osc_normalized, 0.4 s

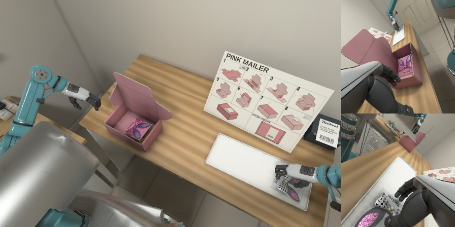R 406 -535 35, 0 0 -100, 35 94 0, 49, tips 15 15 125, 21 78 126, 4 79 126. L 504 314 143, 0 0 -100, -21 98 0, 62, tips 15 -8 125, 21 -85 126, 4 -85 126. Base. Camera 89 -201 873, 52 18 -83, 24 -97 -6

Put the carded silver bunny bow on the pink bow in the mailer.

[0.002, -0.001, -0.073, 0.000, 0.000, 0.000, -0.03, 0.000, 0.000, 0.000, 0.000, 0.000, 0.000, 0.000, 0.000, 0.000, 0.000, 0.000, 0.000, 0.000, 0.000, 0.000, -0.30, 0.000, 0.000, 0.000, 0.000, 0.000, 0.000, 0.000, 0.000, 0.000, 0.000, 0.000, 0.000]
